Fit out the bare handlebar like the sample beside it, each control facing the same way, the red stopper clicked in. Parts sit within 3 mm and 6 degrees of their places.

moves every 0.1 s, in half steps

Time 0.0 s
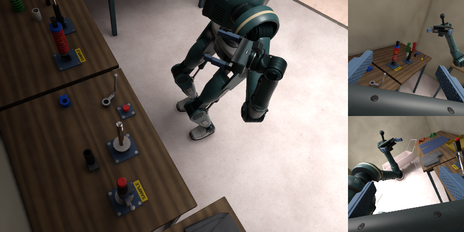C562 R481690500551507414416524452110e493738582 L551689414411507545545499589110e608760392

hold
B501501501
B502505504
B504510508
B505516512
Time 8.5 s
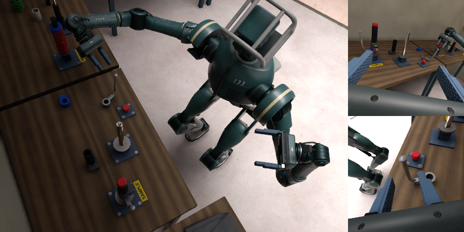C562 R454773445560558444441485421037e485761509 L595734343401507514514499599110e655805340

R533550466500500500496
R533548466
R531544471
R527540474
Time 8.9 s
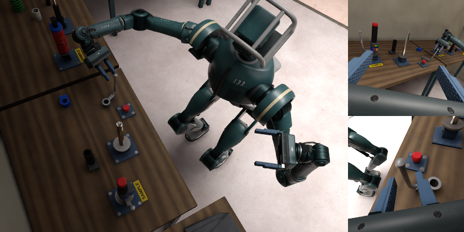C562 R461782438560558445441485421033e487765513 L595734343401507514514499599110e655805340

R524538477500500500489
R519532481
R515524487
R508512493
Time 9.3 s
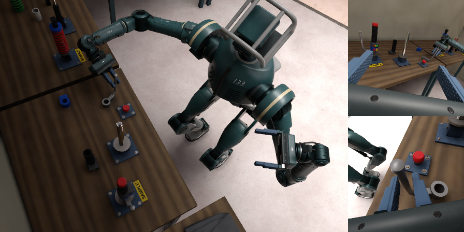C562 R466789434560558445441485420022e488768514 L595734343401507514514499599110e655805340

hold
hold
R498500501500500500477
hold
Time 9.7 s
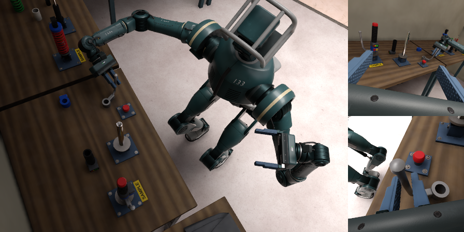C562 R466790434560558445441485421015e488768514 L595734343401507514514499599110e655805340

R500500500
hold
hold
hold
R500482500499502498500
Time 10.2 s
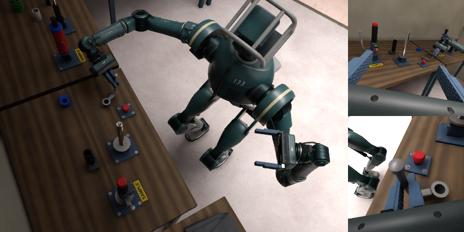C562 R466790434560558444441485421010e488768514 L595734343401507514514499599110e655805340

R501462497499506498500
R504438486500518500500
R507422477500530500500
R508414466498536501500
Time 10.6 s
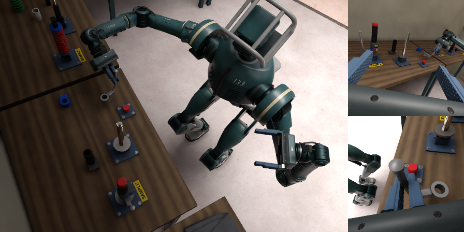C562 R467776431551558436429485431010e489765517 L595734343401507514514499599110e655805340

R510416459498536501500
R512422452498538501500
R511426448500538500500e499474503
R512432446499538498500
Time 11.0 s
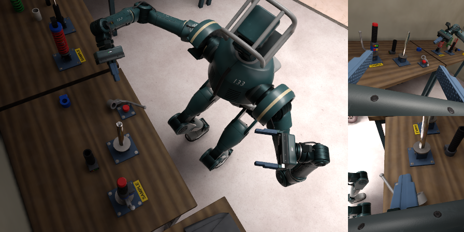C562 R469762422534558426415484450000e489760519 L595734343401507514514499599110e655805340

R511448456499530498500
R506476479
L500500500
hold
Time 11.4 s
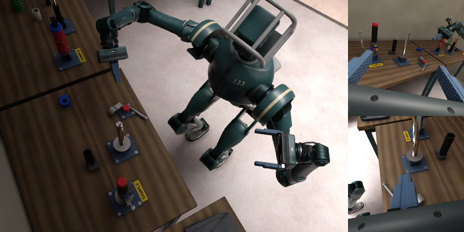C562 R470755416524557422409485461000e489758518 L595734343401507514514499599110e656805340

hold
R508512493509498503500
R519528488519494506500
R528540483529490512500
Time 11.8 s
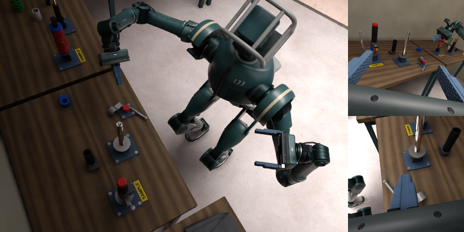C562 R472759414524565428411486457000e488757516 L595734343401507514514499599110e655805340

R532548483534490514510
R533546485534490514508
R529546486534490514511
R530544488535488516500
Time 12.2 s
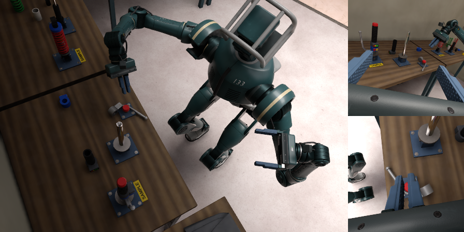C562 R479768411521583448416488447013e484756507 L595734343401507514514499599110e655805340

R530542488533488519513
R527538491533490519500
R525536492533490519506
R523534493531488519500
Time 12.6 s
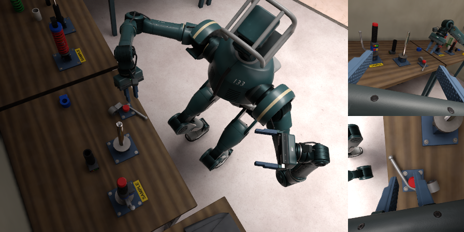C562 R484775409513594468421491439027e481754496 L595734343401507514514499599110e655805340

R521532493530488522505
R520532496530490522500
R520530496530490522506e499476446
R519528494531490524500e502466447
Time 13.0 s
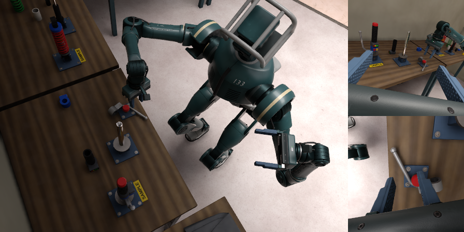C562 R489783408498600493428494431038e481750484 L595734343401507514514499599110e656805340

R517524494529488524500e506454448
R515524495529488524500e511446448
R511522496529490524500e515444449
R511522496527490525500e520442445
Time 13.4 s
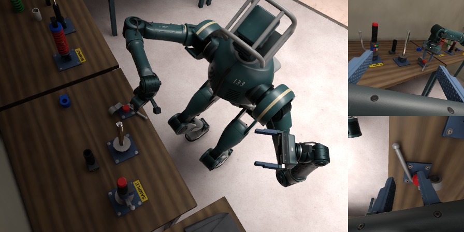C562 R492788407480597514435497424038e483740473 L595734343401507514514499599110e656805340

R513522496526490527500e523448442
R513524496526490527500e530448436
R513526496525490526500e535452434
R511528494519492521500e533462441
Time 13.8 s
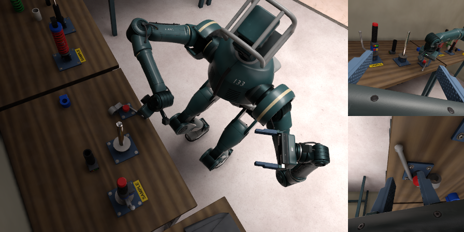C562 R494792406462589527441499419038e489729460 L595734343401507514514499599110e655805340

R511526494514494517500e523484455
R508516498507496508500e511496475
hold
R500500500
hold
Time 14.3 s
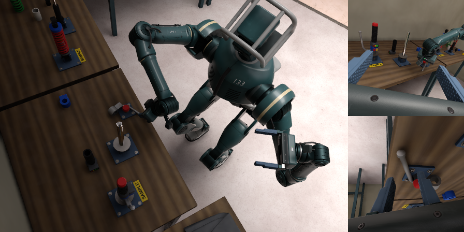C562 R496796406455583531443500418038e492727454 L595734343401507514514499599110e655805340

hold
hold
hold
R499500503
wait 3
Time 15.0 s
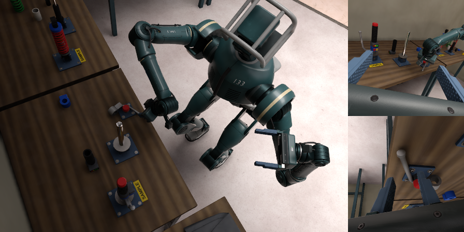C562 R496796406455584531443500418038e492727454 L595734343401507514514499599110e655805340

R497512503500498500500
R491526505
R488536508500496500500
R486536509498496501492
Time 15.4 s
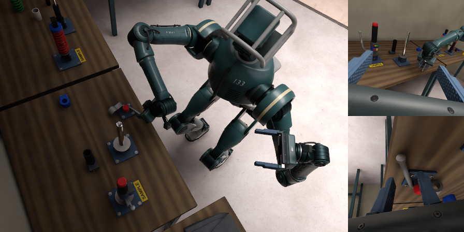C562 R494802407454584530445500416037e490729455 L595734343401507514514499599110e655805340

R488532508
R489528506500500500491
R489522506
R492520507
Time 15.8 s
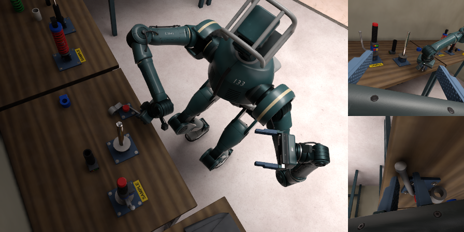C562 R492807408454584530445500416024e489732456 L595734343401507514514499599110e655805340

R495512504
hold
hold
R500500500500498500476
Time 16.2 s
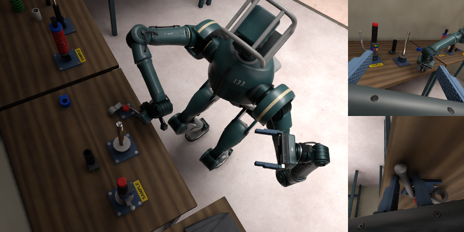C562 R491808409454584530446500416024e489733456 L595734343401507514514499599110e655805340

hold
R500500500500500500500
hold
hold
hold
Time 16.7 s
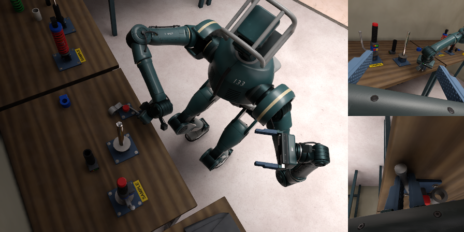C562 R491808409454584530446500416010e489733456 L595734343401507514514499599110e655805340

R502496508
R505490515
R505478515
R503466510
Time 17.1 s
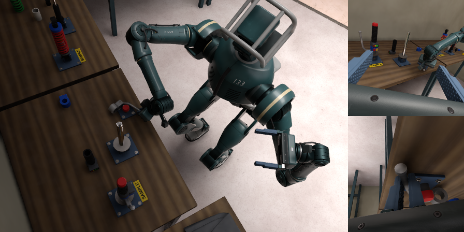C562 R492805411454584529446500416010e488732459 L595734343401507514514499599110e655805340

R502452506
R501442504
R501446502
R500458500
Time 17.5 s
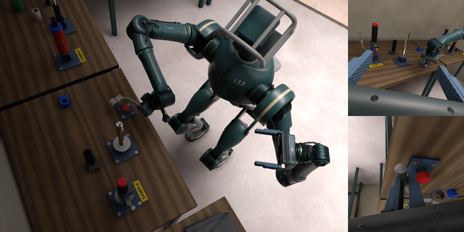C562 R492796412454584529446500416010e489727462 L595734343401507514514499599110e655805340

R500476500
hold
hold
hold
R502484499497504499500e504488505
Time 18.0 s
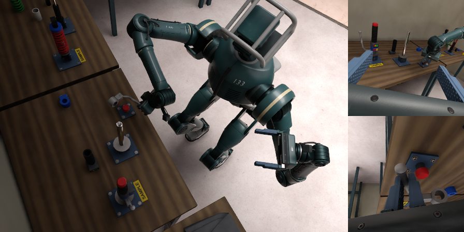C562 R492793412454584530446500416010e489725462 L595734343401507514514499599110e655805340

R504470499496508495500e510472511
R507460496491516490500e515464514
R511462490487524485500e509474516
R512462486482528485500e503486516
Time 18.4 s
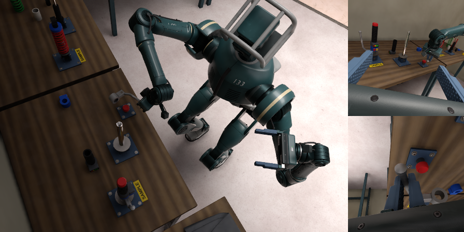C562 R493785411464589529437499423010e491720465 L595734343401507514514499599110e656805340

R511466482482528485500e498496513
R510468480481530485500e499496511
R510470478481530487500
R509470476480528490500
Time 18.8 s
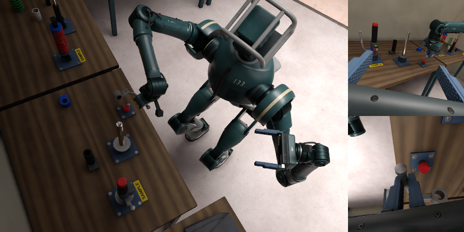C562 R496780407478595523423498436010e491719468 L595734343401507514514499599110e655805340

R508468472480528490500
R507468470478528490500
R507470470478528490500
R505470471477528493500
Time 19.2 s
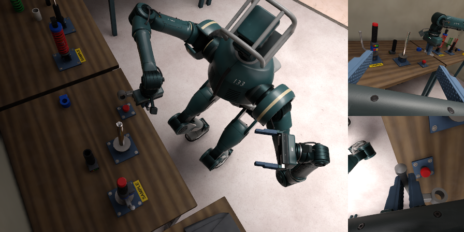C562 R497773401489599511411496454010e491718470 L595734343401507514514499599110e655805340

R505468471477528495500
R505466469475530495500
R502466468475530495500
R500464468476528497500
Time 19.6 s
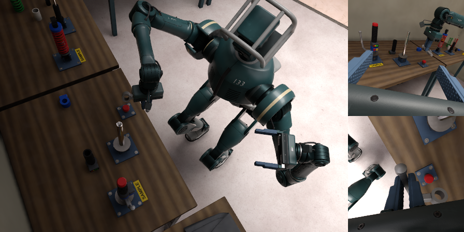C562 R498766394495600493403494478010e491717472 L595734343401507514514499599110e655805340

R500464468477528499500
R500464466475528502500
R500462466476530504500
R500462466476530504500
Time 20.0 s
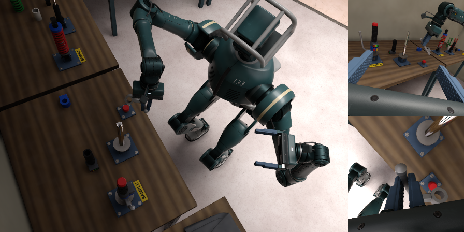C562 R498758387492597477400492501010e493715474 L595734343401507514514499599110e655805340

R498462467477528505500
R496460468477528505500
R496460468477528507500
R494460468478528509500
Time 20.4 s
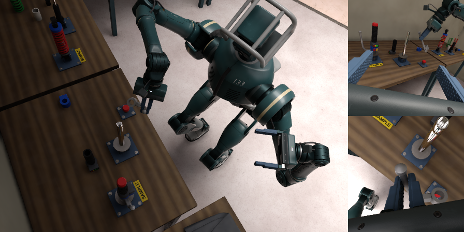C562 R497750380482591464403490523010e495711474 L595734343401507514514499599110e655805340

R494460468478528511500
R494458468478530511500
R494456468478530511500
R492454469479530513500
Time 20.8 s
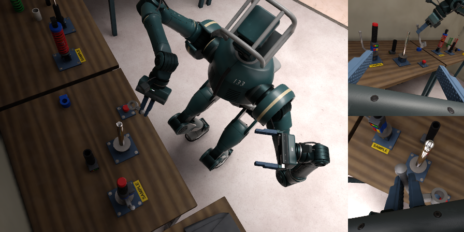C562 R496741373466583455411488545010e500706471 L595734343401507514514499599110e655805340

R492456469480528515500
R492456469480528517500
R492456469483528518500
R492454469485530518500
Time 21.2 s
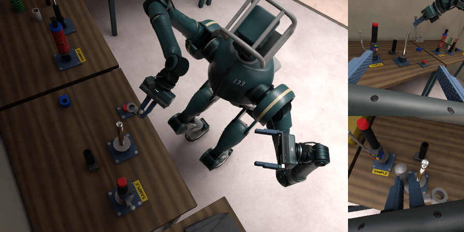C562 R494732367448571453424486564010e506700465 L595734343401507514514499599110e655805340

R492454469485530519500
R493456471485530519500
R495458470486528521500
R498466473489524518500
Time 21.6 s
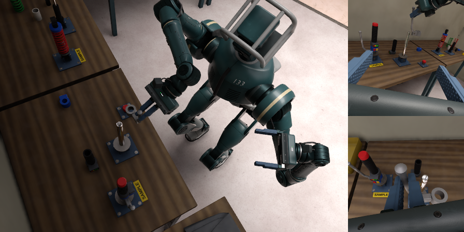C562 R493722360429558460442485580010e516696456 L595734343401507514514499599110e655805340

R500476479492518513500
R501486489496510508500
hold
hold
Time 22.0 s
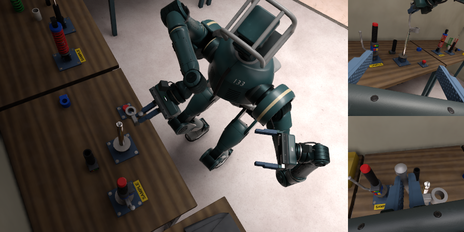C562 R493719357422551464450484585010e521695451 L595734343401507514514499599110e655805340

hold
hold
R489500491
R477500480
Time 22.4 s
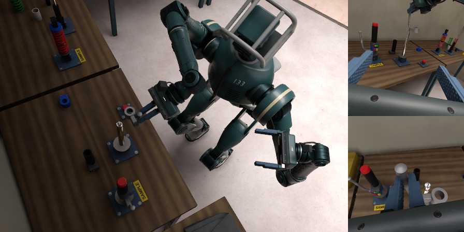C562 R492719357422552464450484585010e521696450 L595734343401507514514499599110e655805340

R465502469
R461502464
R465504469
R474508479
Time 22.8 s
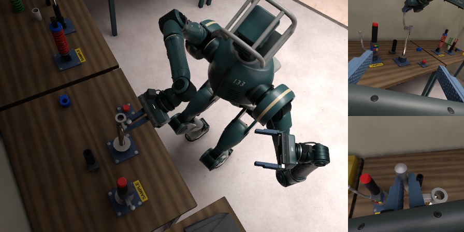C562 R484720350422552465450484585010e520700444 L595734343401507514514499599110e655805340

R488512489
R497516497
R500516500
R500514500
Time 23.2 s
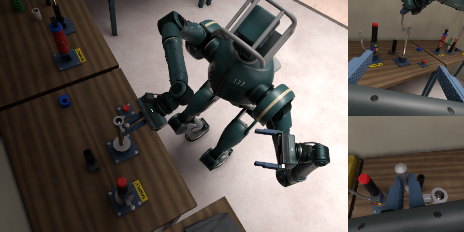C562 R483723349422552464450484585010e519701443 L595734343401507514514499599110e655805340

R500508500
hold
hold
hold
R500514500
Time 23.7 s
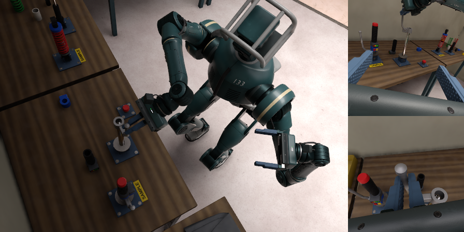C562 R483724349422552464450484585010e519701443 L595734343401507514514499599110e655805340

R500528500
R500546500
R500556500
R500566500e491508499
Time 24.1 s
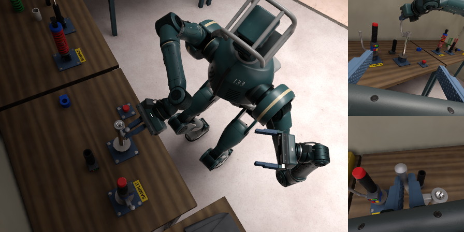C562 R483733349422552464450484585010e517703443 L595734343401507514514499599110e655805340

R500570500
R500570500
R500572500
R500570500
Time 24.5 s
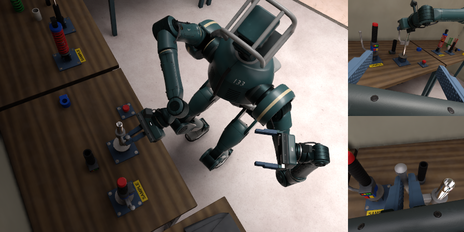C562 R483746349422551464450484585010e514706442 L595734343401507514514499599110e655805340

R501570502
R501568502
R500564500
R500550500
